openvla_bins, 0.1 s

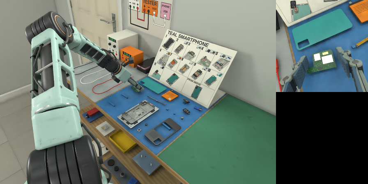R -6 -37 1067, 53 41 74, 55 50 -67, 66. Base. Camera 647, 0 -80 -60

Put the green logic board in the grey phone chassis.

128 129 129 128 128 128 108 128 128 128
